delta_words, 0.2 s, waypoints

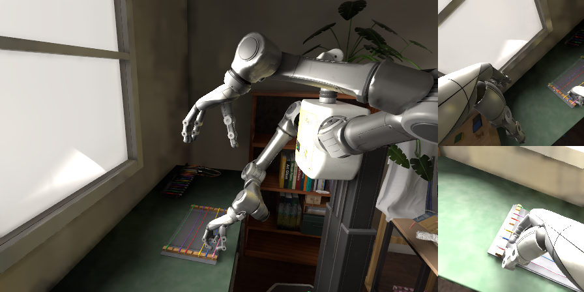R -3 681 837, -7 95 -31, -97 0 22, 4, tips 17 36 123, 18 66 124, 7 47 80, -11 43 72. L -12 170 627, 0 100 0, 93 0 -37, 104, tips 9 10 133, 25 -112 135, 6 -113 135, -11 -113 131. Base. Camera 718, 1 29 96, 100 -2 0

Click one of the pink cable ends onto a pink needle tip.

R left 3 down 13 near 11 tipaway 1t500500500i500499500m500500500r500500499 L left 1 down 1 near 1 tipaway 0 B500500500
